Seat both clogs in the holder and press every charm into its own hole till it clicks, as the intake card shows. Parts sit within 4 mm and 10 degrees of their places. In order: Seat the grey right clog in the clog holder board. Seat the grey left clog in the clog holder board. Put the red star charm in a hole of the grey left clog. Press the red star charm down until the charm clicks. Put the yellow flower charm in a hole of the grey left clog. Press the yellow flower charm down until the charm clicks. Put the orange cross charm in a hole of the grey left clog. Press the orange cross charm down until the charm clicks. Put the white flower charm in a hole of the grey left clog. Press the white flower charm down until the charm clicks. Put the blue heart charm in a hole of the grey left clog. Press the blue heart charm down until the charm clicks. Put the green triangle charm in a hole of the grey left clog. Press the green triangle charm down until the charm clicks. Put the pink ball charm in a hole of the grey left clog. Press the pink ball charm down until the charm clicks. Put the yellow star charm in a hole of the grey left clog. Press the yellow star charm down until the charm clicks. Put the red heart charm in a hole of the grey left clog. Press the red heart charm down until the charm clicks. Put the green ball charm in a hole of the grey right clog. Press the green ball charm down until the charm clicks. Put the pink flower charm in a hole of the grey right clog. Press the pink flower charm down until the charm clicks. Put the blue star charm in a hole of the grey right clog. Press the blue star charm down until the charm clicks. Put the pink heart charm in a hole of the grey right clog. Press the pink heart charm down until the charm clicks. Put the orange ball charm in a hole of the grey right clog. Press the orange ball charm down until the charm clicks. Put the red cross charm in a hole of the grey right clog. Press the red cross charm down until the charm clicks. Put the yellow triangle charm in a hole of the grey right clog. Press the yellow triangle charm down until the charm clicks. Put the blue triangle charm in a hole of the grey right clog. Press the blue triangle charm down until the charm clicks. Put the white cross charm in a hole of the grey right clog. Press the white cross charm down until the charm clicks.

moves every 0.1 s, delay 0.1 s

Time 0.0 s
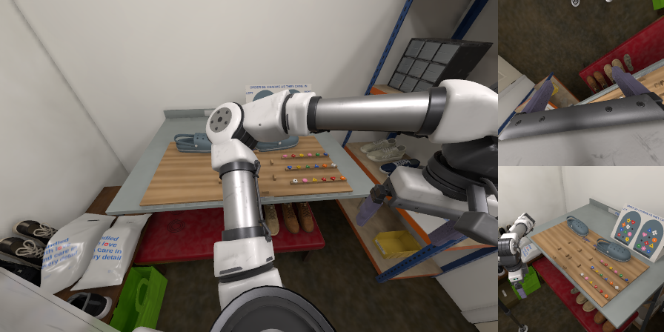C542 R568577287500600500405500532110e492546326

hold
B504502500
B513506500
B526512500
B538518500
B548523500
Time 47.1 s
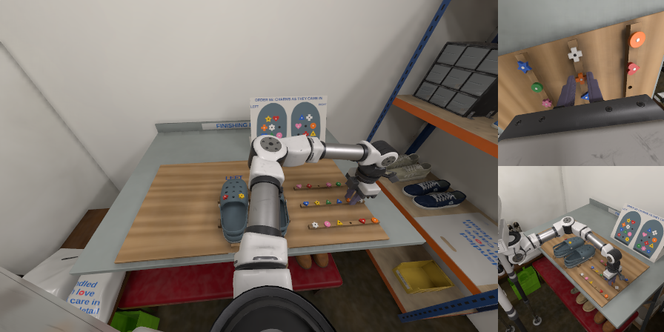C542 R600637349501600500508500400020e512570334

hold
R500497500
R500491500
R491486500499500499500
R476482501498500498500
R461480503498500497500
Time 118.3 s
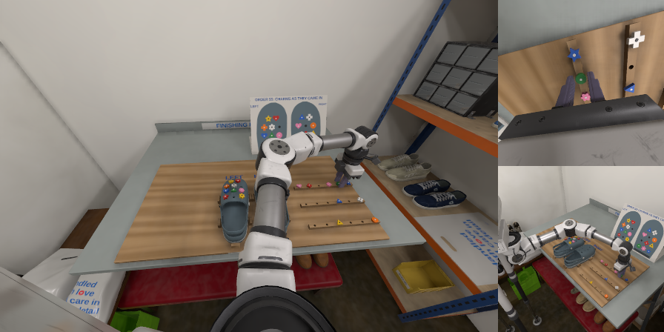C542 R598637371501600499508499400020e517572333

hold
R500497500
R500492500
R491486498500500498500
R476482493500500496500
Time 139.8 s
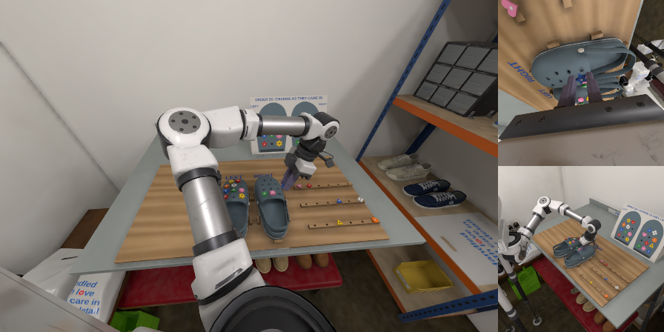C542 R531612346465593487511490401020e469546319

R494520497
R495514498
R498508499
R500504500500500500510
R501502500500500500506
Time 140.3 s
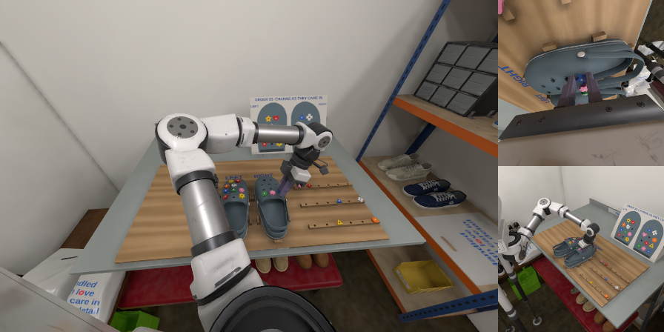C542 R529620345465593487511490401020e467549319

hold
hold
hold
R500500500
R500498500
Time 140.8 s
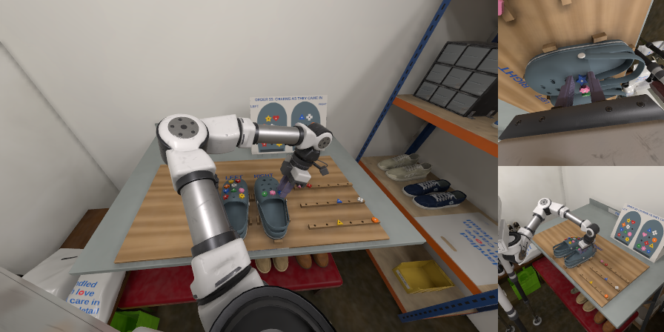C542 R529620345465593487511490401026e467549319

R501495501
R503492501
R503494501
hold
R500500500
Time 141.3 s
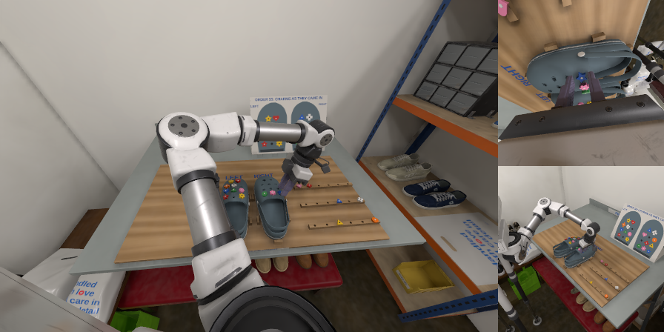C542 R530618345465593487511490401026e468548319

hold
R500500500500500500474
hold
hold
hold
hold
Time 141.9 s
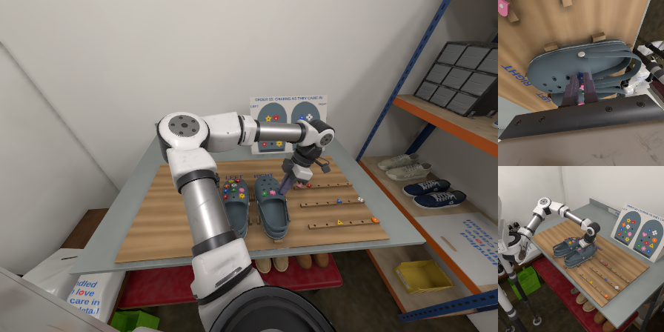C542 R530618345465593487511490401003e468548319

hold
hold
R498503499
R496507497
R495510497
R494513497
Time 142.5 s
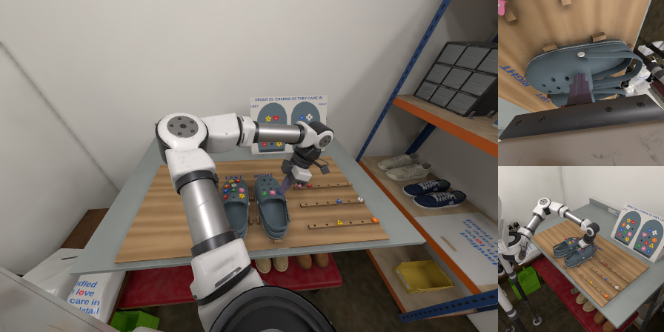C542 R529619345465593487511491401000e467549319

hold
R496513498
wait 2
R499502500
R505493503499500499522
R518491515501501494500
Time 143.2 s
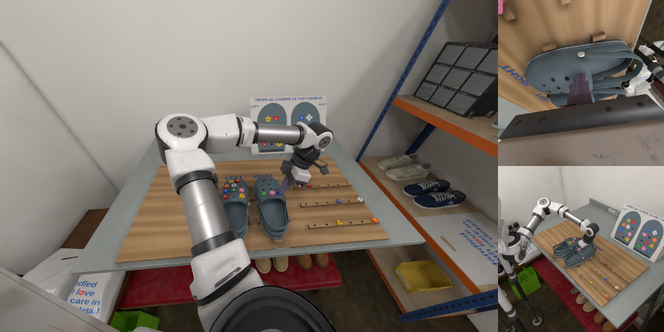C542 R529619345465593487511491401000e467549319

R531494527504501489531
R538506535506500486500
R540517537506500484500
R537526534506501484500
R532530529505501485500
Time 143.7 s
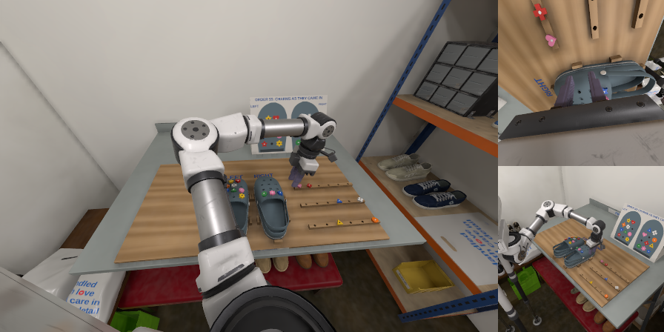C542 R544620358483598493509495401031e472554324

R523525521504501489500
R515517513503500492500
R507508506
R502503502501500498500
hold
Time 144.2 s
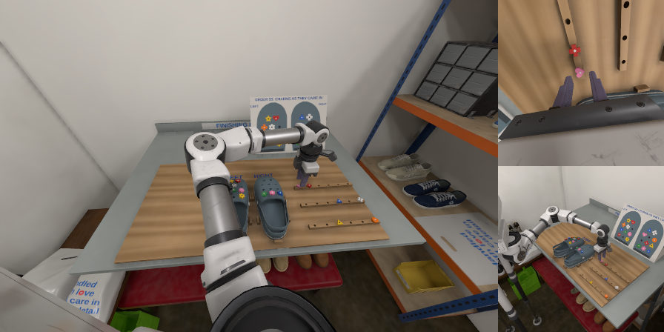C542 R554630368501600499508499400031e474564327

hold
hold
R500510500501500500500
R500519500
R500519500
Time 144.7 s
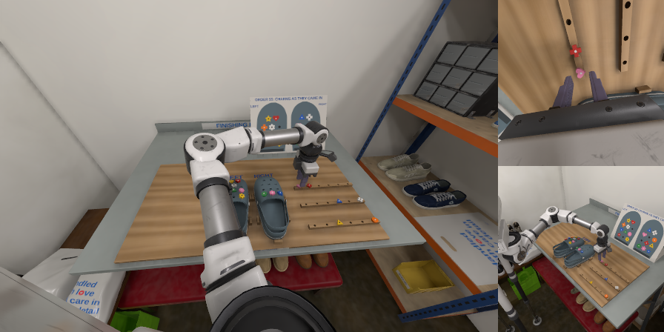C542 R555631368501600500508500400031e474565327

R500511501
R501505500
hold
hold
R499500500500501500469
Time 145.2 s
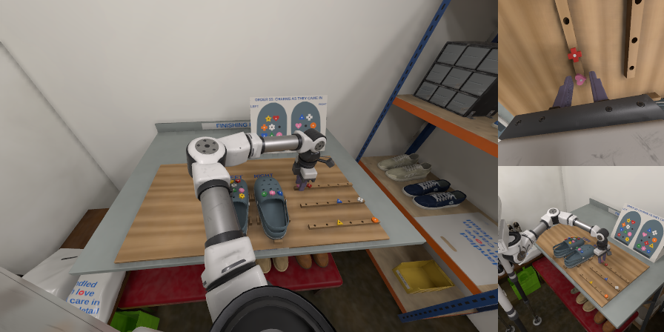C542 R555637368501600500508500400031e474567328

hold
R500500500500500500500
hold
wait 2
R500499500
R500494500
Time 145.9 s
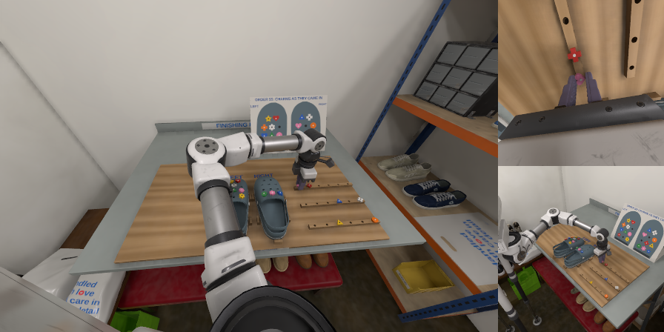C542 R555637368501600500508500400018e474567328

R498488500
R490479498498500498500
R481472496496500495500
R471468495495501493500
R465468493494501493500
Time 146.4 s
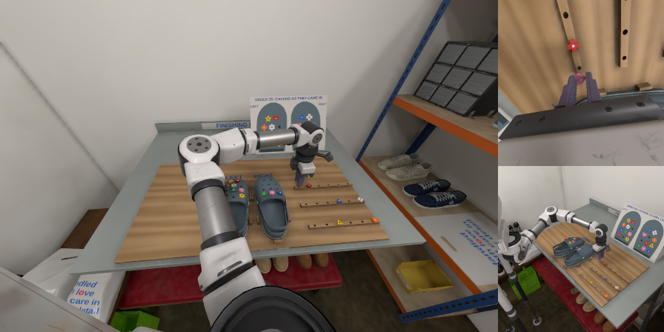C542 R551629367505600498508498400018e469564325

R460472492494501493500
R457477492493501493500
R455484491493501493500
R454490491494501493500
R456496492494501494500
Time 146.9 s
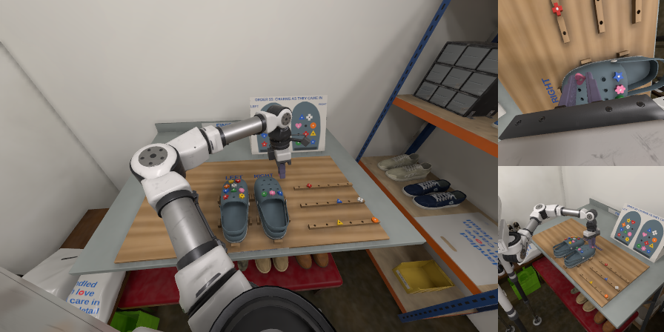C542 R530615363517598487505486401018e450564314

R460499493495501494500
R470501495496501496500
R481502496497501498500
R492502498
hold
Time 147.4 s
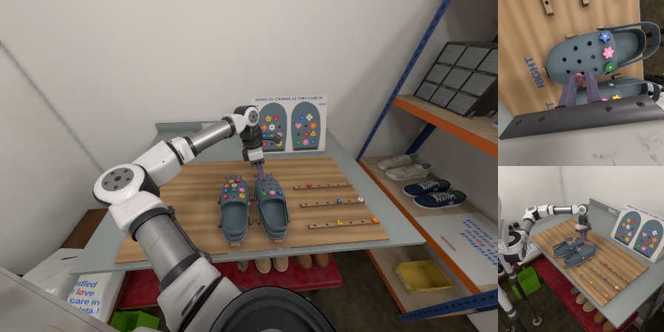C542 R512614360526594480501479402018e439569304

R500500500
hold
hold
R502509498501500498500
R503518496501500497500
R503519496
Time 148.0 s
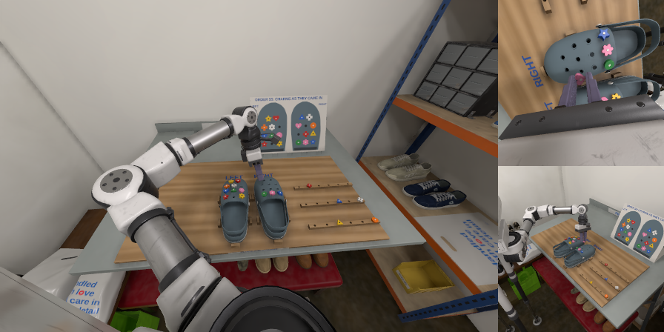C542 R511616360526594480501479402018e438570304

R503514497
R502508498
R500504500500500500510
R500502501500500500507
hold
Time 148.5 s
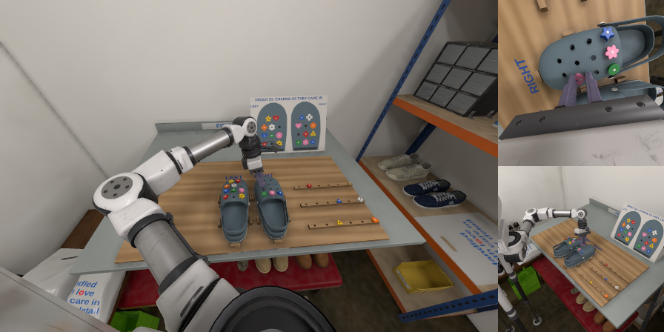C542 R513622358528594480501479402018e437574303

hold
R499499500
R498494501
R497491502
R498493502
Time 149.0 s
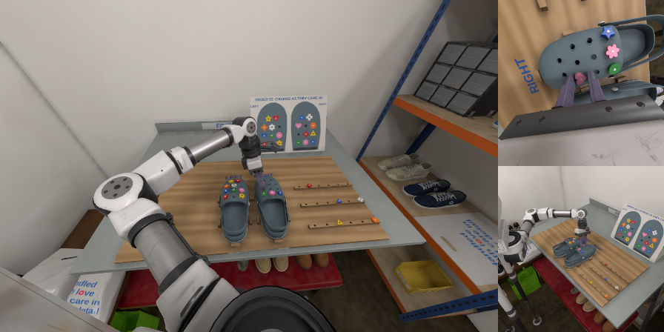C542 R512622359528594480501479402025e437573303

hold
hold
hold
R500500499500500500475
hold
R500500500
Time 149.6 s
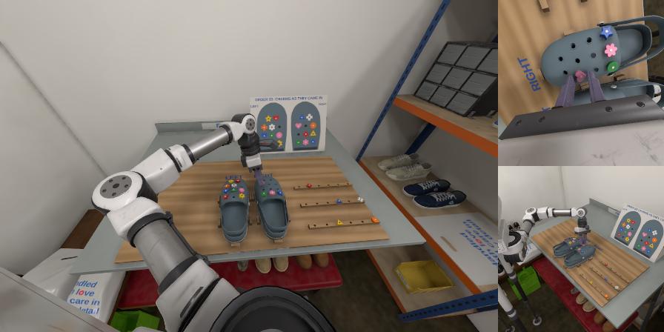C542 R512620359528594480501479402025e437573303

hold
hold
hold
R501502499
R502505498500500502500
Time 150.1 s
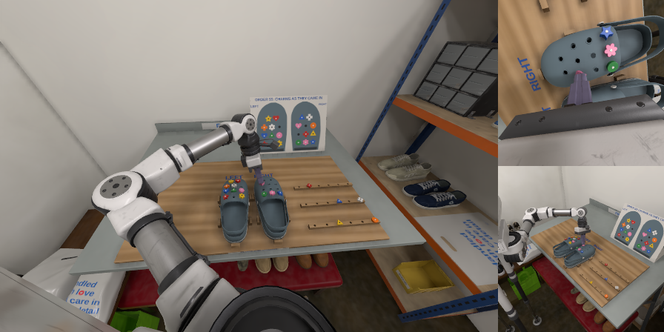C542 R512620359528594480501479402000e437573303

R503509497
R504512497
R505514497499500500500
R504514497
hold
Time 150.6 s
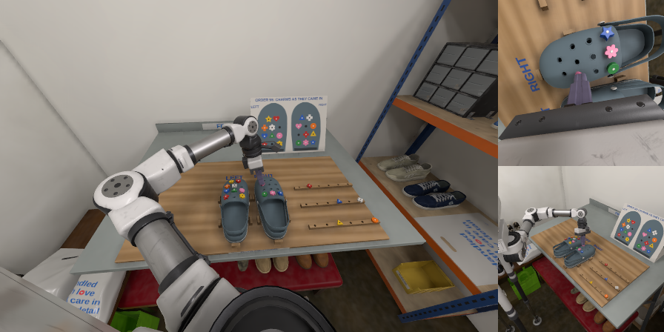C542 R513621359527594481501480402000e437573304

hold
R501503500
R501492501499500501514
R511481499500500502500
R524472493502500502531
R536473489503500503500
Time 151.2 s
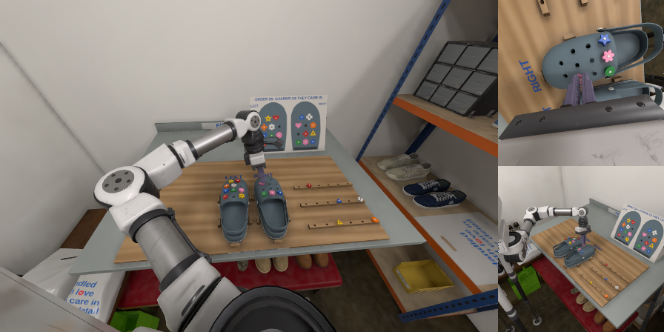C542 R515616358525595480501479402013e438570304

R544477487503499503500e520474513
R549485485503499503500e524477516
R550492484503499503500
R550501485503500503500
R550508485503500503500
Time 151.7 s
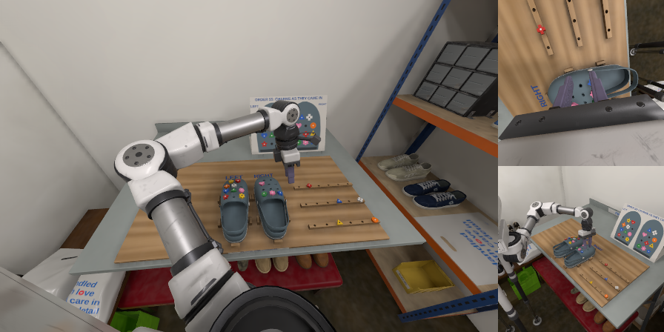C542 R539608350519597486504485401031e449559312

R550512485503499503500
R550514484503499503500
R549515485503500503500
R549515485503500503500
R549515485503499503500
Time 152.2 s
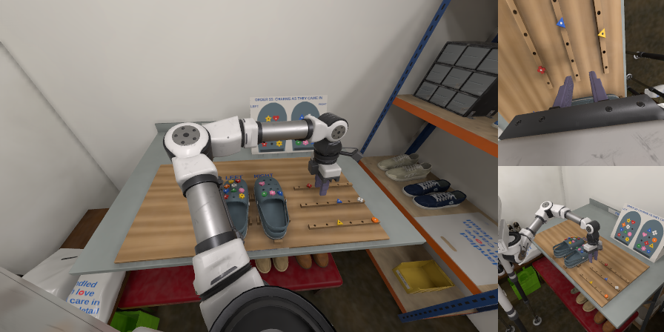C542 R565615342513599491505490401031e468555322

R549515485503499503500
R549515485503499503500
R549515485503500504500
R550514485503500503500
R549514485503499503500
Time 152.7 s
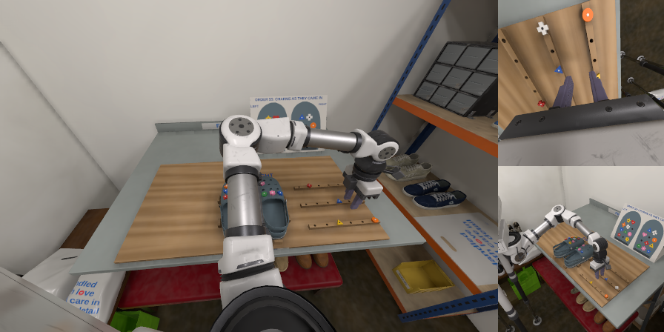C542 R591622334506600495507495400031e495554330

R546514486503499503500
R541513487503500503500
R531509490503500502500
R520506494
R509502498
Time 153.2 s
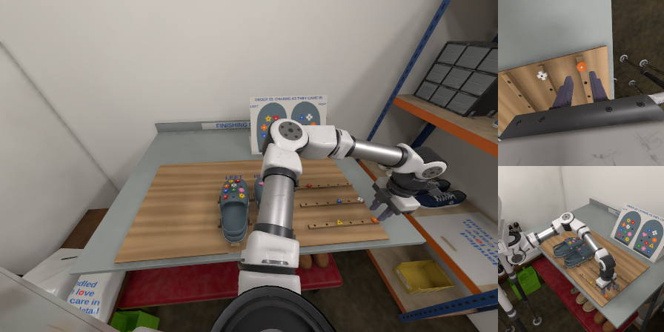C542 R611629328501600500508500400031e520557330

R503501499
R500500500
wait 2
R500511500
R500522499499500501500
R501521499
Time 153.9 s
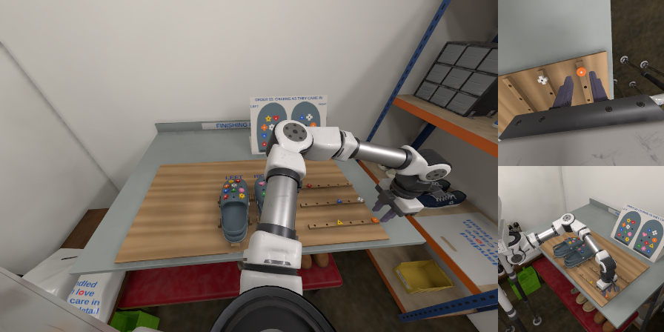C542 R613630328502600501508500400031e523558330

R501513500
hold
hold
R500500500
R500500500500500500469
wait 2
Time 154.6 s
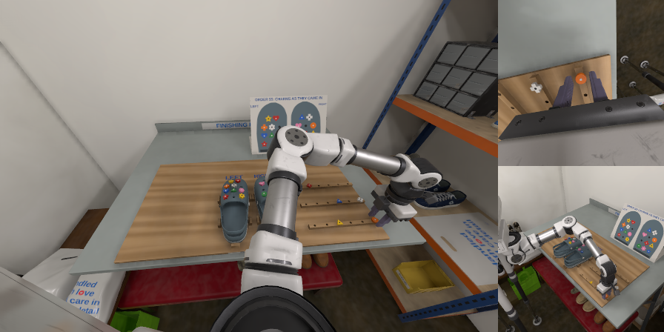C542 R613637327501600500508500400031e524561330

hold
hold
hold
R500497500
R500492500
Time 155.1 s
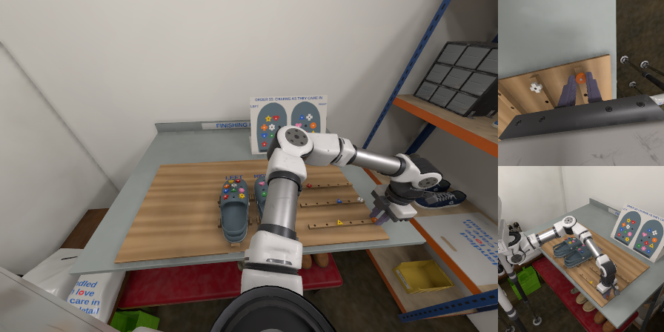C542 R613637327501600500508499400019e524561330

R492484503
R479478508498500502500
R466476514496500503500
R457477518496499504500
R452480519496499505500
